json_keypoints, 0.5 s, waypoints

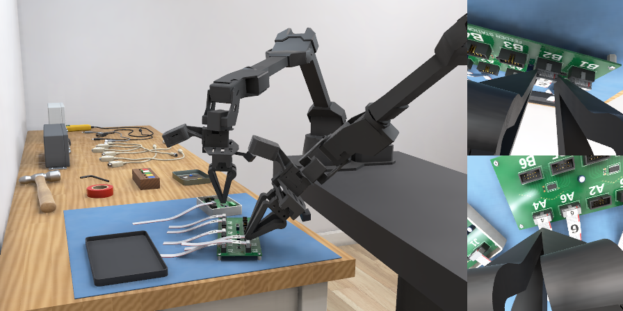R 439 -86 62, 2 -3 -100, 21 98 -2, 0. L 413 38 34, 69 -15 -71, 21 98 0, 16. Camera 622 851 331, -21 -96 -19, -98 22 0
{"right": {"points": [435.7, -82.7, 181.8, 436.4, -95.7, 62.1, 440.7, -76.2, 61.7]}, "left": {"points": [330.4, 56.2, 118.8, 416.8, 56.0, 33.6, 409.3, 20.7, 33.7]}}

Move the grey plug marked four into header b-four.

{"right": {"points": [438.4, -82.7, 172.7, 436.3, -105.5, 52.9, 446.2, -62.8, 52.6]}, "left": {"points": [331.9, 57.4, 131.9, 418.2, 62.6, 44.9, 406.4, 12.9, 45.2]}}
